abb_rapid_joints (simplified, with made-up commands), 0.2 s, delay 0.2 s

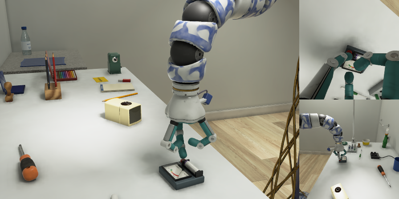R joints 1 8 -27 13 -46 -30 -61, 606 194 43, 0 0 -100, 0 100 0, 9, tips 0 0 147, 16 9 108, -17 10 108. Torso joints 807. Camera 879 812 396, -28 -91 -31, -96 29 0
MoveAbsJ [1.0,8.5,-26.5,12.9,-46.2,-30.0,-61.1], v10, fine, tool0;
g_MoveTo 9.2;
Set_thumb [0.0,0.1,146.7];
Set_index [16.1,9.4,107.9];
Set_middle [-16.5,9.5,108.1];
Set_torso [806.9];

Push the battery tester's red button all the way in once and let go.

MoveAbsJ [1.6,8.6,-26.1,12.4,-45.3,-29.4,-60.6], v20, fine, tool0;
g_MoveTo 9.6;
Set_thumb [0.0,0.5,146.7];
Set_index [16.1,9.5,107.8];
Set_middle [-16.4,9.6,108.6];
